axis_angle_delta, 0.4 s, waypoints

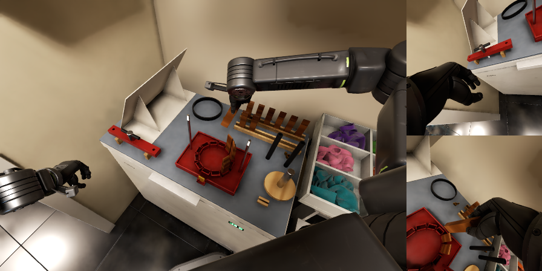R 524 -249 288, -5 4 -100, 81 -59 -6, 9, tips 13 28 104, 20 51 105, 6 50 105, -8 36 47, -18 35 42. L 452 260 193, 0 0 -100, -98 18 0, 14, tips 12 -26 104, 20 -53 105, 6 -53 106, -9 -33 56, -18 -33 50. Base. Head -17 52. Camera 126 -22 722, 58 -17 -79, -29 -96 0

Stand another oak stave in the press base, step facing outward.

right position: -3.4 8.6 -3.4; rotation: -0.41 -0.34 0.85 4.8; gripper: 0.0; thumb: 0.1 1.4 -0.5; index: -0.1 -0.6 -0.2; middle: -0.1 -0.7 -0.3; ring: 0.0 0.0 0.0; little: 0.0 0.0 0.0
left position: 0.0 0.1 0.0; gripper: 1.5; thumb: 0.0 0.1 0.1; middle: 0.0 0.0 0.0; ring: 0.0 0.0 0.0; little: 0.0 0.0 0.0
base: 0.0 0.0 0.0
head: 0.2 0.0
